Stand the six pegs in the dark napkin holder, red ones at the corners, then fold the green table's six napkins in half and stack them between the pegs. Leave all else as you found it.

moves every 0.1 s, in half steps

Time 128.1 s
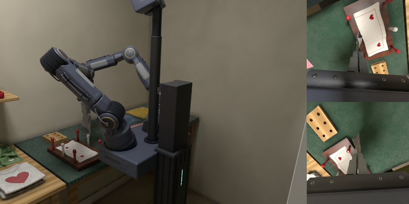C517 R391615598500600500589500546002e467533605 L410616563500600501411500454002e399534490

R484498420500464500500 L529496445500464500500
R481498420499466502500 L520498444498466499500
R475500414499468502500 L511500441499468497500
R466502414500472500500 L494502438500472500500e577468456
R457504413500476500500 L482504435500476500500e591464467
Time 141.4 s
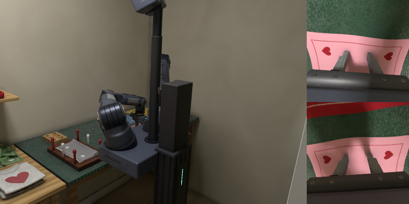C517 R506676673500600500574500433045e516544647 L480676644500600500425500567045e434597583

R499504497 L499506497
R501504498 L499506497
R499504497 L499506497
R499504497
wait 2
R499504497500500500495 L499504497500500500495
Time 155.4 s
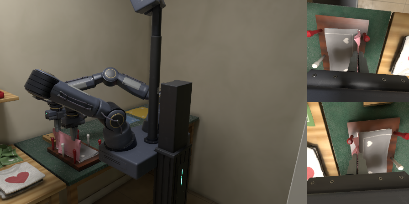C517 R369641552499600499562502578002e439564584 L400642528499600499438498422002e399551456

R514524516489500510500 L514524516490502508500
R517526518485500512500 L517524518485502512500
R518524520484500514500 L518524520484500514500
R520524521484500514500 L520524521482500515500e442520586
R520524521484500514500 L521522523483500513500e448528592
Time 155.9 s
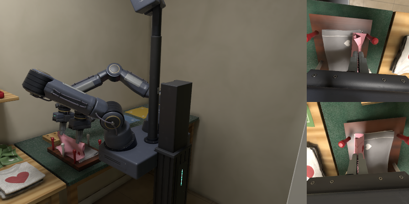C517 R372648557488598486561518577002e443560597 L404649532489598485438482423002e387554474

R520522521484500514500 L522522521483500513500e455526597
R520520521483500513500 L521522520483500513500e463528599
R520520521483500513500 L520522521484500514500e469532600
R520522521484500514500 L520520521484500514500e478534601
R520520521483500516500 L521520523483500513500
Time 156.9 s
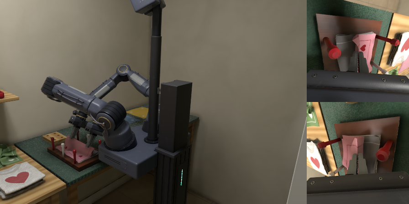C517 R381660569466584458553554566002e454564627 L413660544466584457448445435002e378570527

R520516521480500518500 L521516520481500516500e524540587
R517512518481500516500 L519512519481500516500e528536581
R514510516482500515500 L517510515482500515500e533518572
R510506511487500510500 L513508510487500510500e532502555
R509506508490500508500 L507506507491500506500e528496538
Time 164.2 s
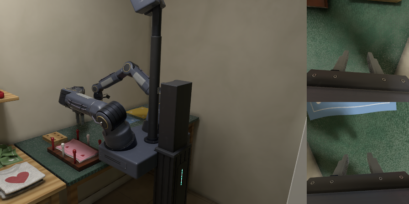C517 R401658660500600500577500436045e464559634 L375658629500600500423500564045e387589552

R501496498 L499498497500500500500
L499498497
hold
hold
hold
B500497500
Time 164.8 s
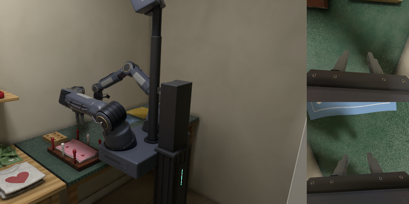C517 R401658660500600500577500436045e464559634 L375658629500600500423500564045e387589552

B500489500
B500477500
B500465500
B500454500
B500446500
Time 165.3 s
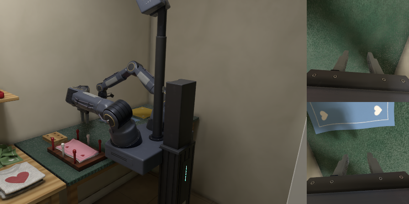C517 R407657668500600500577500436045e473559645 L381658637500600500423500564045e396589562

B500438500
L503498499 B500432500
B500430500
B500430500
B501433500
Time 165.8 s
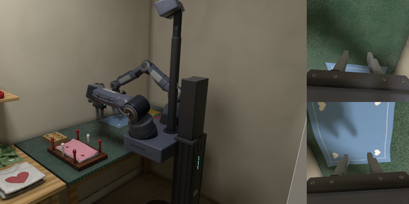C517 R428658694500600500577500436045e493559671 L402658663500600500423500564045e416589588

B501437500
B500444500
B500452500
B500464500
B500476500
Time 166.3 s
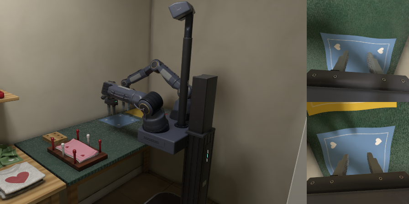C517 R447658718500600500577500436045e510559692 L421658687500600500423500564045e433589610

B500488500
hold
hold
R498520499 L498520499
R496544502 L497544501
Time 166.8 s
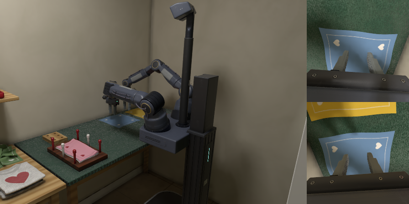C517 R448658720500600500577500436045e511560695 L422658689500600500423500564045e435590612

R493566503 L496564502
R494570501 L496566502
R498558499 L500556500
R501540498 L501540498
R501518498 L501518498
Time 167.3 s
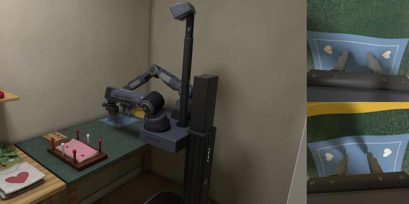C517 R447673720500600500577500436045e507570696 L421673690500600500423500564045e436598614

L502506497
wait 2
L501498498
hold
R501500498 L501500498
R502502501 L503502499
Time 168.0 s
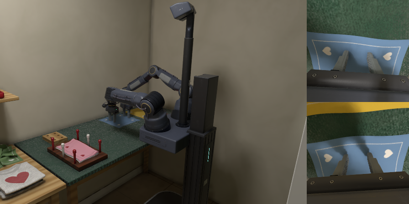C517 R447675720500600500577500436045e507571696 L421675690500600500423500564045e436598614

R502504501 L503504499
R503506499 L503504499
R502506497 L501506498
R501506498 L501506498
R501504498 L501506498
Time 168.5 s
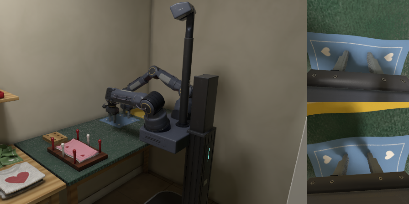C517 R447677721500600500577500436045e506572696 L421677690500600500423500564045e437599615

R501506498 L501506498
hold
R501506498
R501506498500500500495 L501504498500500500495
hold
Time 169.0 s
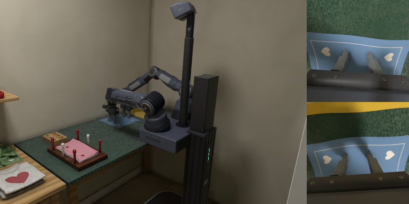C517 R447677721500600500577500436045e506573697 L421677690500600500423500564045e437599615

hold
L501506498
hold
L501504498
R503504499500500500494 L501504498500500500494
hold
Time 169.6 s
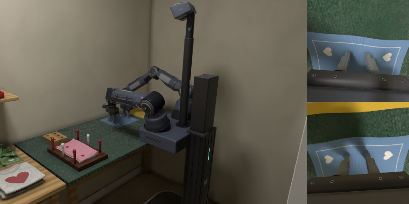C517 R447677721500600500577500436036e506573697 L421677690500600500423500564035e437599615

hold
hold
R503506499500500500495 L502506497500500500495
hold
L502504497
R501504498
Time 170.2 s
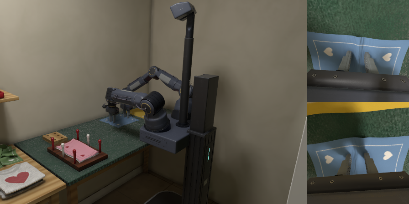C517 R447677721500600500577500436031e506573697 L421677690500600500423500564031e437599615

R501504498500500500494 L502504497500500500494
L502506497
R504506498
L501504498
R504504498500500500494 L501504498500500500495
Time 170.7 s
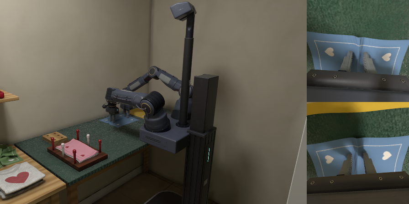C517 R447677721500600500577500436026e506573697 L421677690500600500423500564025e437599615

hold
L502506497
R501506498
R501506498500500500495 L502504497500502500494
hold
L501504498500500500500
L501506498
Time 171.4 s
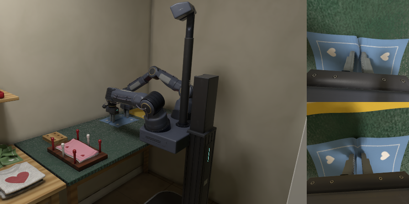C517 R447677721500600500577500436016e506573697 L421677690500600500423500564016e437599615

R503504499500500500494 L501506498500500500495
L501504498
hold
R504506498 L501504498500500500497
hold
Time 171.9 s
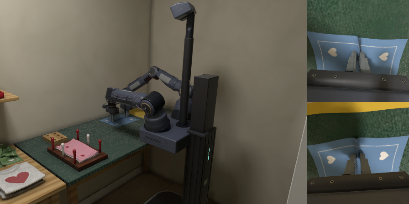C517 R447677721500600500577500436011e506572697 L421677690500600500423500564007e437599615

L502506497500500500503
R501506498500500500497 L502506497500500500497
hold
L501504498
L502504497500500500497
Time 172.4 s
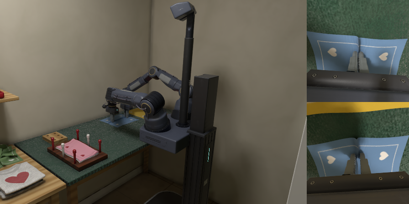C517 R447677721500600500577500436006e506573697 L421677690500600500423500564002e437599615

R503504499500500500497 L502506497500500500505
hold
R504504498500500500495 L502504497500500500495
R504506498
hold
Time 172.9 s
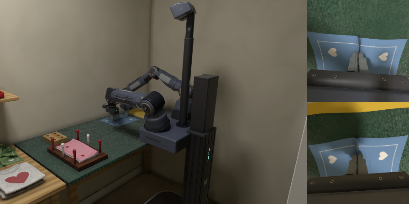C517 R447677721500600500577500436002e506572697 L421677690500600501423499564002e437599615

L502506497
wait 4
R504498498 L502496497
R504488498 L502488497498500499500
R502472497 L501472498
R502458497 L503460499
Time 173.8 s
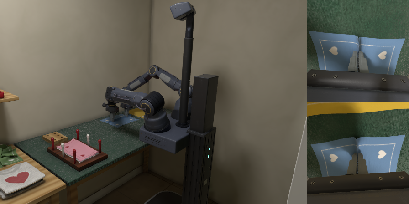C517 R447673721500600500577500436002e507571697 L421673690500600500423500564002e437598615

R502450497 L504452498
R502448497501500498500 L504448498
R501446498 L501446498
R501446498 L501446498
R501446498 L501446498
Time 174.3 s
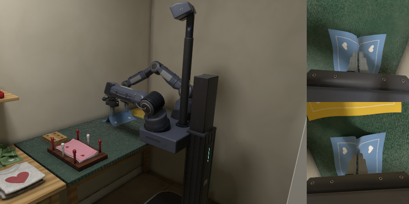C517 R447660720500600500577500436002e510563695 L421660690500600500423500564002e436590614

R502444497 L503444499
R502444497 L502444497e502480504
R500442496 L503442495e501480498
R500440488500496500500 L506440483498496499500e495474485
R502436478500490500500 L513436471498490499500
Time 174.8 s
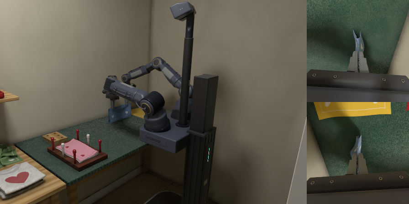C517 R447646719500600500578500438002e513555693 L422646688500600499422501562002e436583612

R505434465500484500500 L520434452500484500500
R505432454500478500500 L529432438500478500500
R506432448500476500500 L532432428500476500500
R505438447500474500500 L534438429498474499500e483452433
R499452448500472500500 L536452430498472499500e485462437
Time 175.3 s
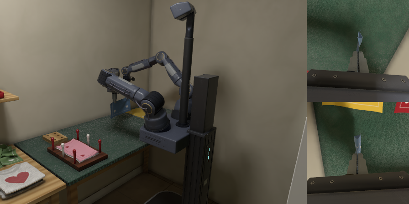C517 R448630707500600500589500454002e519544688 L430629673500600500411500546002e430568596

R496466449500468500500 L536466430498468499500
R492480448498466499500 L536478430500466500500
R491486450498466499500 L535484435501464498500
R488488448500464500500 L537488436499464497500
R489488446500464500500 L537488436498464499500
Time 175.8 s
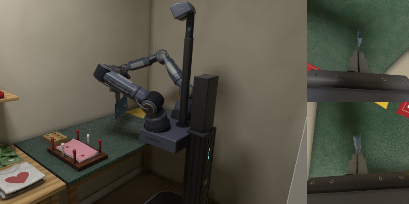C517 R445625695500600500599500483002e519540684 L439625656500600500402500517002e429558580

R490490444500464500500 L538488439498464499500e505470449
R490490444500464500500 L537488440500464500500e507472450
R490490444500466500500 L537490443500466500500e509472454
R488488439500466500500 L537488443500464500500
R490488440500466500500 L538488446498464499500
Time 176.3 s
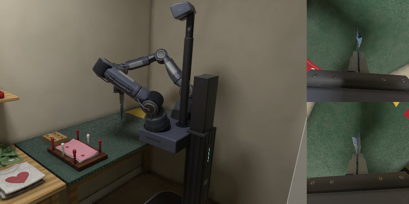C517 R442622680501600501599499514002e517539680 L448622641500600500401500485002e432549567

R489488437499464502500 L537488448498466499500
R489490437499464502500 L537488448498466499500
R489490434500464500500 L536488449500464500500
R491488434500464500500 L537488452500464500500e530468460
R491488431500464500500 L537488452500464500500e531470461
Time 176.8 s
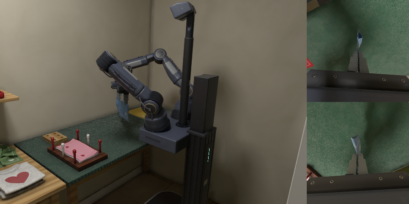C517 R439620663500600500589500545002e514539676 L457619628500600500410500456002e440539556

R493488432500466500500 L534488455500466500500
R492488429500464500500 L533488457500464500500
R495488429500464500500 L533488457498464499500
R496490430500466500500 L532488459498466499500
R498492438499470502500 L526490465500470500500
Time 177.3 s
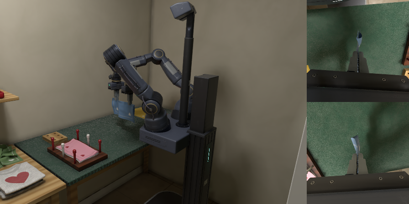C517 R437617646501600501572499570002e510539669 L465617618500600499428500430002e451530547

R498492447497474501500 L522492471500474500500
R501494461500482500500 L517492480500482500500
R501496472500488500500 L511494486500488500500e517494487
R502496485 L507496493500494500500e504500493
Le498502499
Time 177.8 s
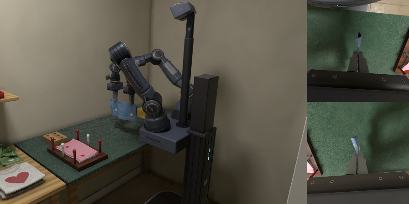C517 R437616638500600500563499578002e507540666 L467615613500600500437500422002e459526542

R502498501
hold
R502498501500498500500
hold
L504498500
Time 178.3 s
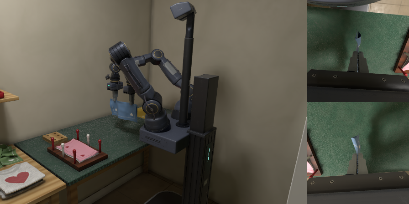C517 R436616638500600500562500578002e507540666 L467615614500600500437500422002e459526542

R504500500
hold
L503500502
hold
hold
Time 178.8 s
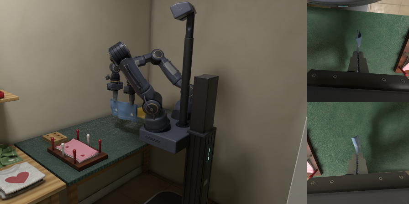C517 R437617638500600500562500578002e507540666 L468616614500600500437500422002e458526543

L503498499
hold
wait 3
B500501500
B500508500
B500519500
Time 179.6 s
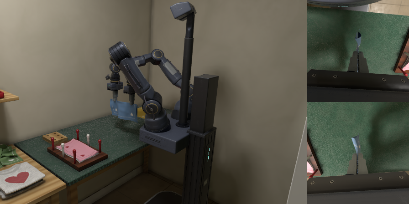C517 R436616638500600500562500578002e507540665 L467615614500600499437500422002e458526542

B500533500
B500544500
B500554501
B500561501
B500565501
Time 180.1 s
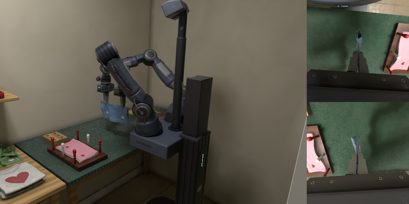C517 R424616622500600500562500578002e492540647 L455615598500600499437500422002e444526524

B500568500
B500569500
B500568500
B499564501
B499558501
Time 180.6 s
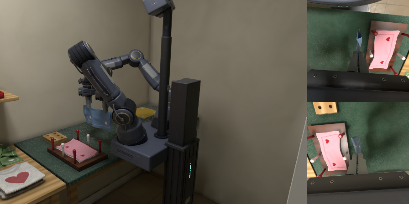C517 R400617591501600500562499579002e471540620 L431616568501600500438500422002e422526496

B500549501
B500540500
B500529500
B500517500
hold
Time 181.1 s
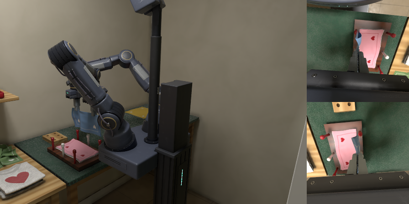C517 R389617577501600500562499579002e460539605 L420615553501600500438500422002e411526482

hold
hold
hold
hold
hold
